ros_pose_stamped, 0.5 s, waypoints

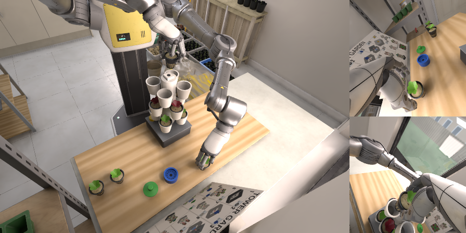R 509 73 402, 1 -1 -100, 75 66 0, 39, tips 14 21 134, 25 77 136, 7 76 135, -11 47 60. L 810 113 111, 0 0 -100, -53 85 0, 74, tips 11 -5 134, 26 -96 135, 7 -96 135, -11 -43 71. Camera 1094 -166 795, -59 27 -76, 38 92 3
right_pose: {position: {x: 0.5086, y: 0.0725, z: 0.4017}, orientation: {x: 0.409, y: 0.912, z: -0.001, w: 0.005}}
right_gripper: {position: 0.0393}
right_thumb: {thumb_x: 0.0137, thumb_y: 0.0206, thumb_z: 0.1338}
right_index: {index_x: 0.0255, index_y: 0.0765, index_z: 0.1357}
right_middle: {middle_x: 0.0068, middle_y: 0.0757, middle_z: 0.1352}
right_ring: {ring_x: -0.0109, ring_y: 0.0471, ring_z: 0.0602}
left_pose: {position: {x: 0.8096, y: 0.1128, z: 0.1106}, orientation: {x: -0.278, y: 0.960, z: -0.001, w: 0.002}}
left_gripper: {position: 0.0743}
left_thumb: {thumb_x: 0.0112, thumb_y: -0.0055, thumb_z: 0.1338}
left_index: {index_x: 0.0259, index_y: -0.0962, index_z: 0.1353}
left_middle: {middle_x: 0.0066, middle_y: -0.0958, middle_z: 0.1351}
left_ring: {ring_x: -0.0108, ring_y: -0.0433, ring_z: 0.0711}

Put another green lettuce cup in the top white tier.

right_pose: {position: {x: 0.5042, y: 0.0774, z: 0.3420}, orientation: {x: 0.405, y: 0.914, z: 0.002, w: -0.001}}
right_gripper: {position: 0.0244}
right_thumb: {thumb_x: 0.0144, thumb_y: 0.0320, thumb_z: 0.1322}
right_index: {index_x: 0.0247, index_y: 0.0701, index_z: 0.1346}
right_middle: {middle_x: 0.0065, middle_y: 0.0696, middle_z: 0.1334}
right_ring: {ring_x: -0.0108, ring_y: 0.0472, ring_z: 0.0602}
left_pose: {position: {x: 0.8104, y: 0.1119, z: 0.1101}, orientation: {x: -0.278, y: 0.960, z: 0.000, w: 0.002}}
left_gripper: {position: 0.0750}
left_thumb: {thumb_x: 0.0110, thumb_y: -0.0050, thumb_z: 0.1338}
left_index: {index_x: 0.0258, index_y: -0.0964, index_z: 0.1353}
left_middle: {middle_x: 0.0065, middle_y: -0.0957, middle_z: 0.1350}
left_ring: {ring_x: -0.0108, ring_y: -0.0430, ring_z: 0.0711}
